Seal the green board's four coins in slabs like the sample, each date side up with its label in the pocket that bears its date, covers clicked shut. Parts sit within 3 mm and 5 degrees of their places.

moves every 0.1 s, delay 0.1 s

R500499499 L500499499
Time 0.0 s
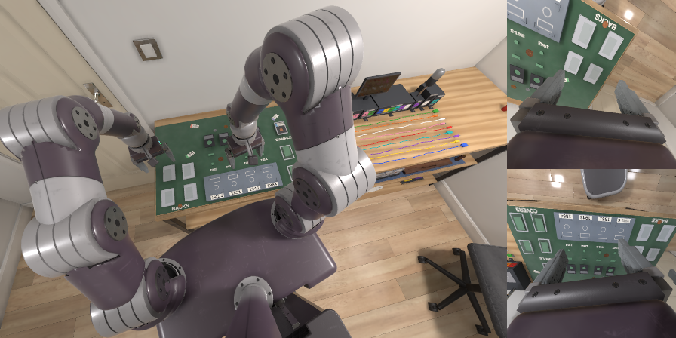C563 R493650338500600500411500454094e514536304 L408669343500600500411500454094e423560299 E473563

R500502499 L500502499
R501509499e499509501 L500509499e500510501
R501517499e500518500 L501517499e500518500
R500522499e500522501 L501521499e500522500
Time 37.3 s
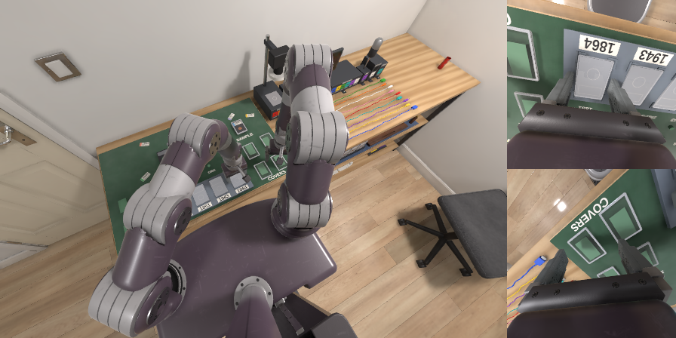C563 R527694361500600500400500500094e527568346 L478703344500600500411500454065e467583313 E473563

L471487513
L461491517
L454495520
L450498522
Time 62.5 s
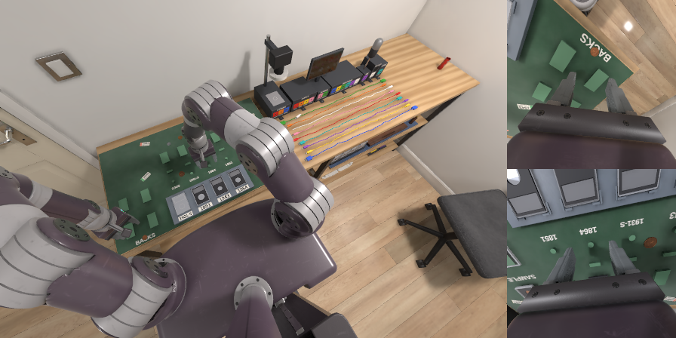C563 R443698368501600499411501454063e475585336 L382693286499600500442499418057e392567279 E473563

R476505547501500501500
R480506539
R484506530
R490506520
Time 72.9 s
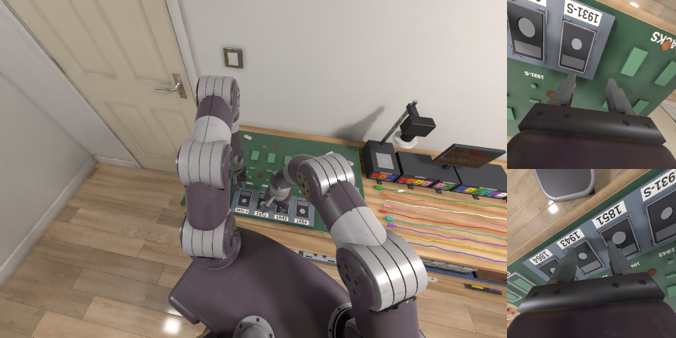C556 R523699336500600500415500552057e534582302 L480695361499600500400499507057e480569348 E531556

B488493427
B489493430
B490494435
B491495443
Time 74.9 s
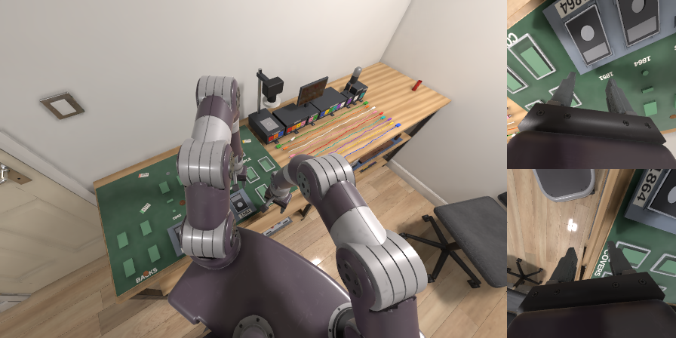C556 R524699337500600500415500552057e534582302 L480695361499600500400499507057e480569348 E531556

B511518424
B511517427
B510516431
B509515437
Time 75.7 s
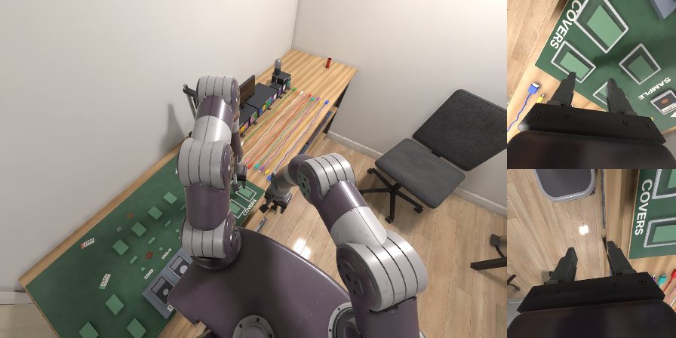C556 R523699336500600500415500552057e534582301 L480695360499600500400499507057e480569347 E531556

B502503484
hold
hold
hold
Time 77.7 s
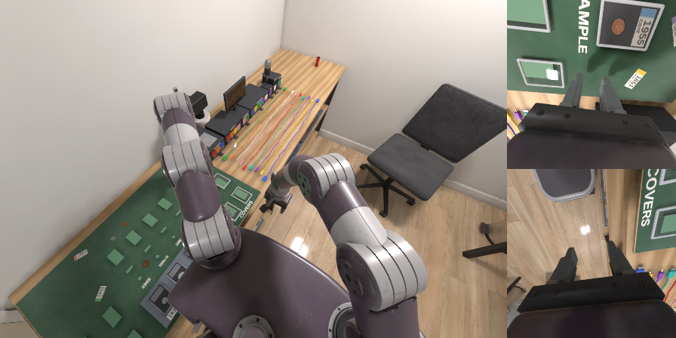C556 R524699336500600500415500552057e534582302 L432703390501600499424501565034e446587354 E531556

L459505522501515501500
L469505517501511501500
L480504511501507502500
L489504506501505502500
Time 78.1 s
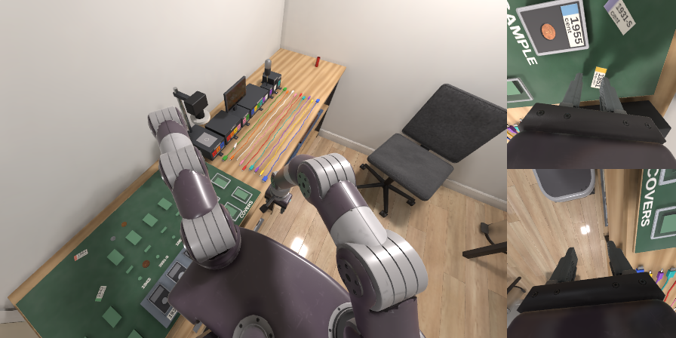C556 R524699336500600500415500552057e535582302 L417706398500600500438500578034e440598355 E531556

L495502503
hold
hold
L500499498500500500500
hold
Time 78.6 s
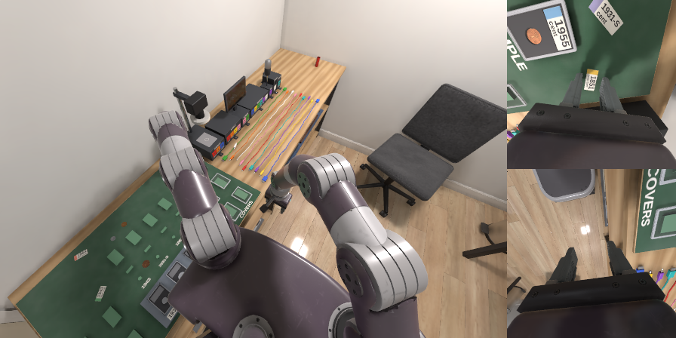C556 R524699336500600500415500552057e534582302 L416707399500600500439500579034e439600355 E531556

L501498499
hold
hold
hold
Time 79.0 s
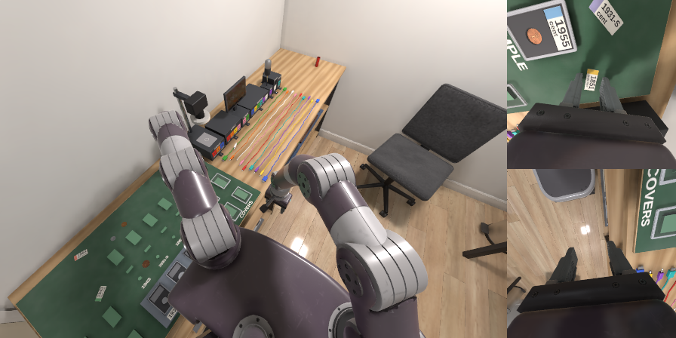C556 R524699336500600500415500552057e534582302 L416707399500600500439500579034e439600355 E531556

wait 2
L502504501499499499493
L503508502498499498500
L503508501498500498500
L502506499
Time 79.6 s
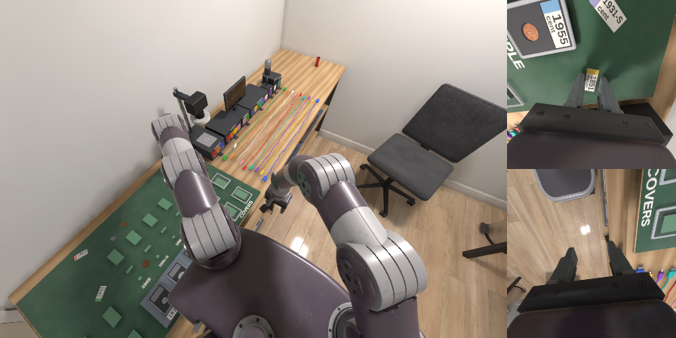C556 R524699336500600500415500552057e534582302 L417710400502600497438504579026e439605355 E531556

L501503498
L501503497500499500500
L502503496500497500500
L505503493500494500500
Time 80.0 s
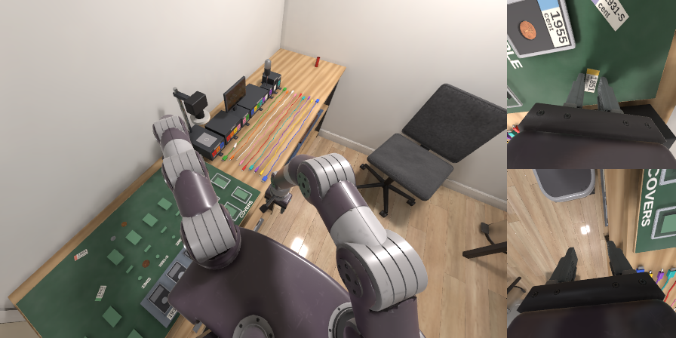C556 R524699337500600500415500552057e534582302 L417710400501600498437502578027e439605356 E531556

L508502490499483499500
L511502488499471498500
L513502489499465499500
L514503492499463499500
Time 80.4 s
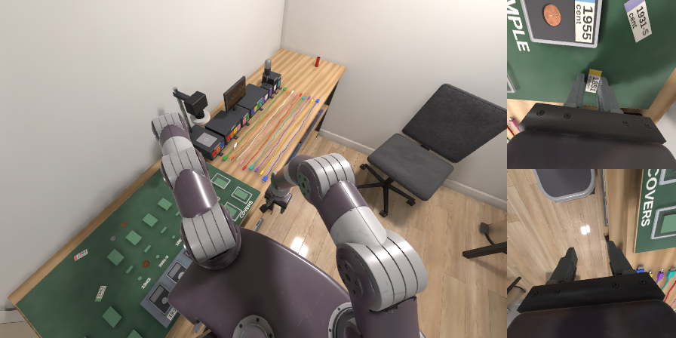C556 R524699337500600500415500552057e534582302 L421710397502600499413502549027e440601356 E531556

L514503495500462499500
L515503496500464499500
L517503496499478498500
L519503497
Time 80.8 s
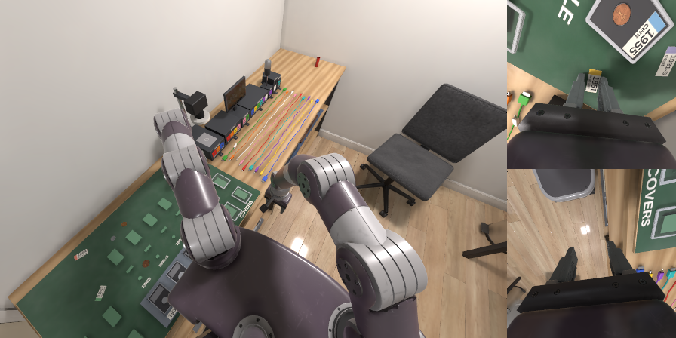C556 R524699337500600500415500552057e534582302 L426710397502600500400502504027e443598357 E531556

L521503497500499499500
L521503497
L520503497
L520503497500498498500
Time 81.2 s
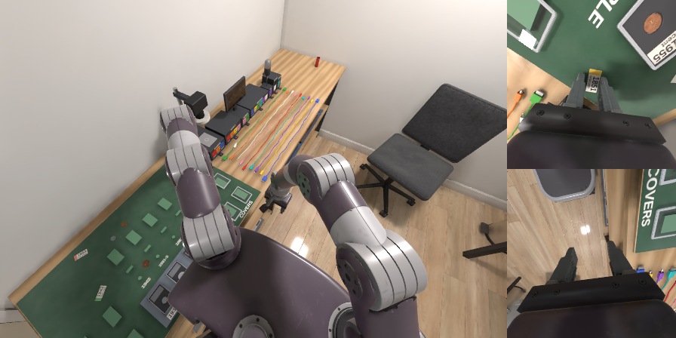C556 R524699337500600500415500552057e534582302 L436710396502600500400502502027e448596358 E531556

L519503498500492498500
L518503498500488499500
L514503498500491499500
L510503498
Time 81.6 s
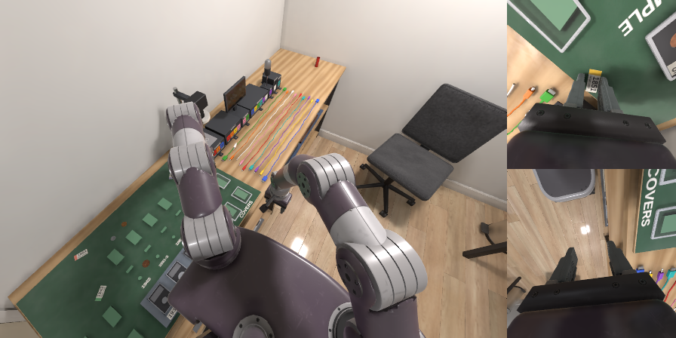C556 R523699337500600500415500552057e534582302 L441710396502600500401502490027e452595359 E531556

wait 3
L501503498
hold
hold
L503503498
L506503499500501499500
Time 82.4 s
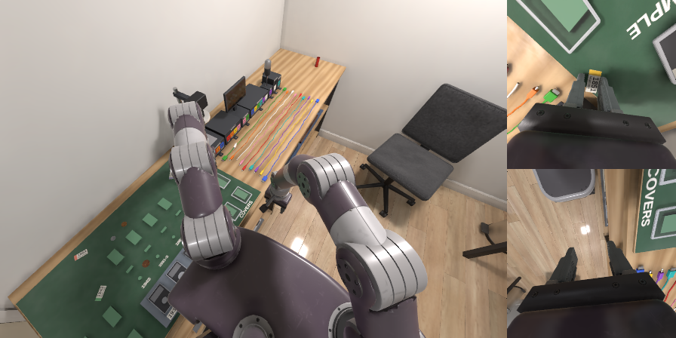C556 R524699337500600500415500552057e534582302 L443710396503600500401503489027e453595359 E531556

L509503499500508499500
L510503498500515499500
L511503496500522499500
L511503495500527499500
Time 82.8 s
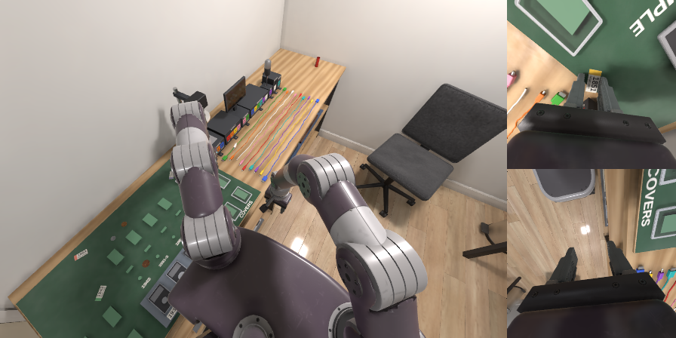C556 R524699337500600500415500552057e534582302 L447710396503600500401503510027e455594360 E531556

L510503495500529500500
L510503494500528500500
L508503494500521499500
L505502495500513499500
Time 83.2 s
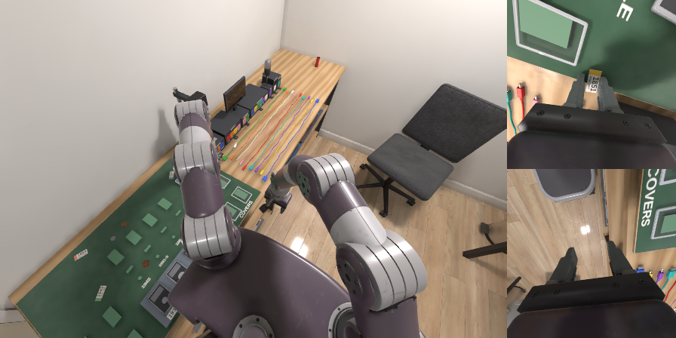C556 R523699337500600500415500552057e534582302 L450710395502600499412502547027e458593360 E531556

L501500498500507501500
L500498501501502502500
L503498507
L507498511
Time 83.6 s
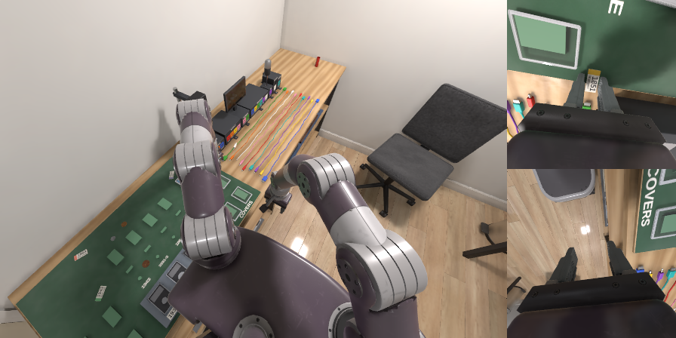C556 R524699336500600500415500552057e534582302 L451710395500600500414500552027e459593359 E531556

L508498511
L506498508
L503499503
hold
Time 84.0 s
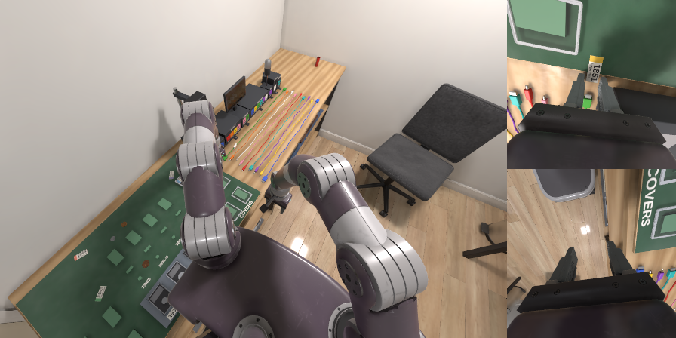C556 R524699336500600500415500552057e534582302 L453710400500600500414500552027e461595360 E531556

hold
hold
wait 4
L500499498
L499500497501499500500
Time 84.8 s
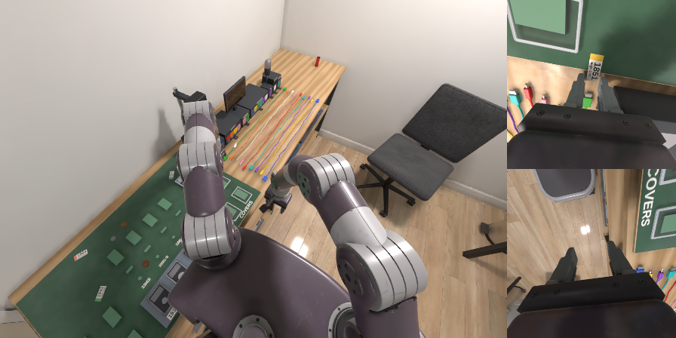C556 R524699336500600500415500552057e534582302 L454710400500600500414500552027e461595360 E531556

hold
L500501499
hold
hold
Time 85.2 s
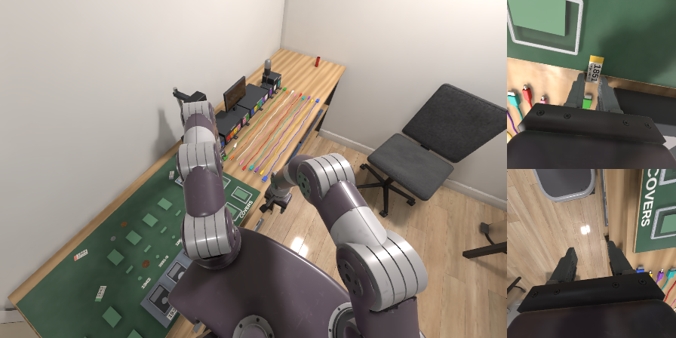C556 R524699336500600500415500552057e534582302 L453711400500600500414500551027e461595360 E531556

L500498499500500501497
L500498498500500501496
hold
L500499499500500500497
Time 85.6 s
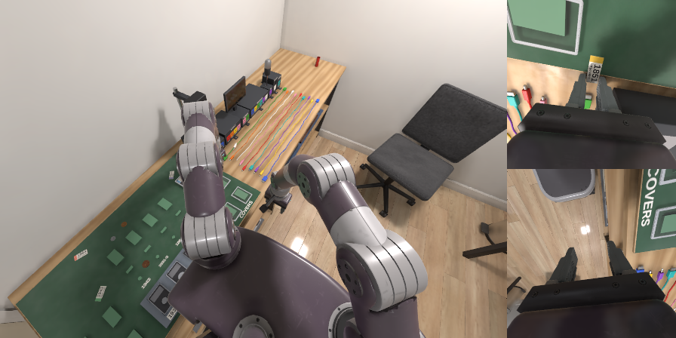C556 R524699336500600500415500552057e534582302 L453711399499600500414499551023e461595360 E531556

hold
hold
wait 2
L501494499
L501486499
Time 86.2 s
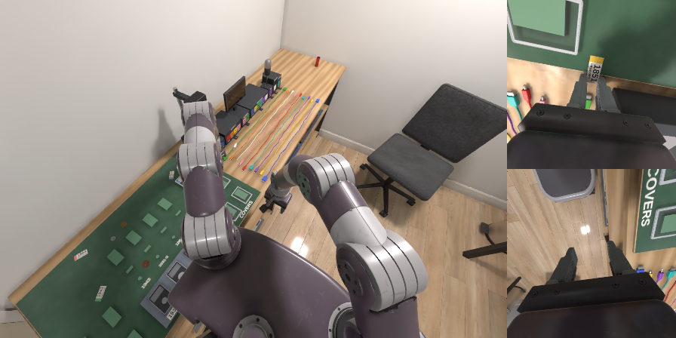C556 R524699336500600500415500552057e534582302 L453710400500600500414500551021e461595360 E531556

L500474498
L500467498
L500476498
hold
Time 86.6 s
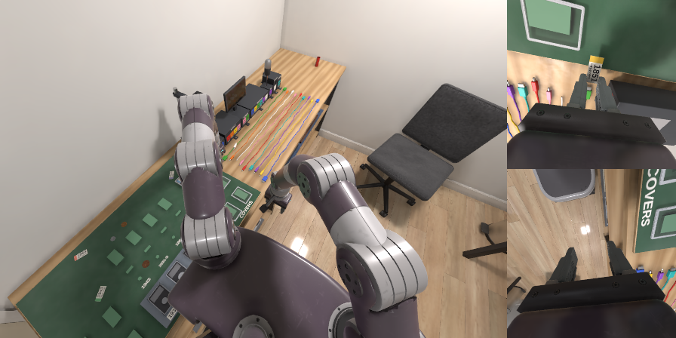C556 R524699336500600500415500552057e534582302 L453700400499600501414499551021e461585358 E531556

hold
hold
hold
B494500500
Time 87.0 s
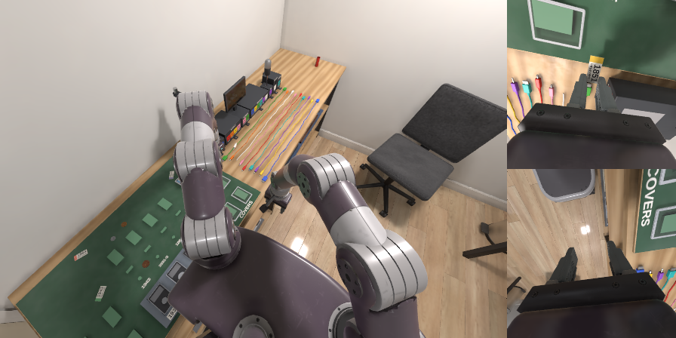C556 R524699336500600500415500552057e534582301 L453699399500600500414500551021e461585358 E531556

B484500500
B473500500
B464500499
B455499499
